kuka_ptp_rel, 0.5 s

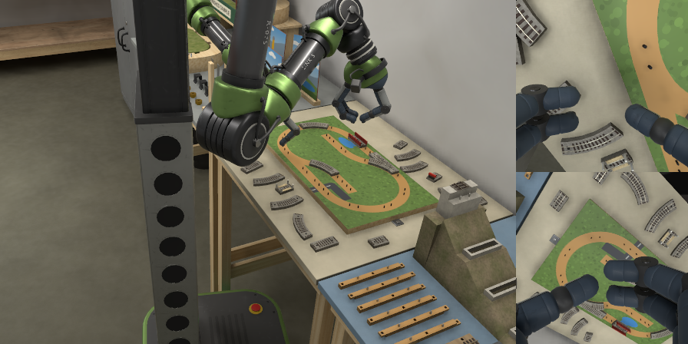R joints -40 -22 142 -38 -101 -124, 304 -119 1128, 1 0 -100, -87 50 -1, 5, tips 0 -11 129, 12 10 131, -12 10 131. L joints -60 -47 116 -41 -47 -109, 179 157 910, 1 -1 -100, 98 -21 1, 35, tips 0 27 130, 12 -25 131, -12 -26 131. Torso joints 831. Base. Camera -113 -1082 1663, 17 82 -55, 98 -17 4

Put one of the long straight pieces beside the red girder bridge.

L: PTP_REL {A1 -36.46, A2 -1.51, A3 -2.55, A4 -4.72, A5 -1.93, A6 10.10}
L: GRIP(35.3)
